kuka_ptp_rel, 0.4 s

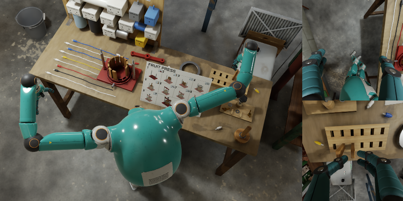R joints 119 121 -111 61 -76 93 94, 248 -753 172, 0 1 -100, 66 75 0, 22, tips 0 -20 145, 12 19 147, -12 19 146. L joints 110 108 -67 98 -68 113 -30, 361 469 315, 1 0 -100, 64 -77 1, 126, tips 0 75 145, 12 -74 147, -12 -74 147. Torso joints 457. Base. Camera -491 189 1771, 40 -18 -90, -35 -94 3

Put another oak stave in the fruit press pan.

R: PTP_REL {A1 -0.09, A2 -0.05, A3 -0.24, A4 0.03, A5 0.19, A6 -0.28, A7 0.01}
R: GRIP(21.8)
